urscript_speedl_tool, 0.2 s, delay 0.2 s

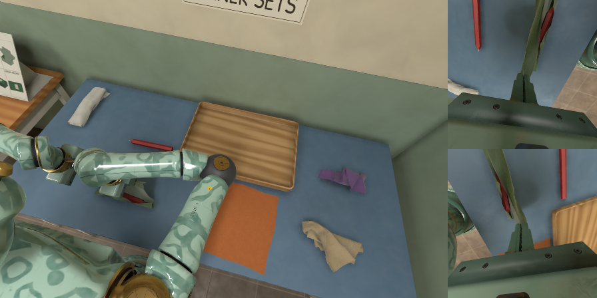R -261 682 294, 6 97 25, 23 -26 94, 2. L -418 693 330, 6 97 23, -23 24 -94, 2. Base. Camera 874, 4 85 53, 100 -5 0

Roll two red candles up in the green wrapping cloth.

speedl(in_tool([0.002, 0.038, -0.017, 0.06, -0.02, -0.01]), a=5) # right
rq_move(255) # right
speedl(in_tool([-0.001, -0.030, -0.026, -0.05, 0.00, -0.01]), a=5) # left
rq_move(255) # left
set_base([0.000, 0.000, 0.00])
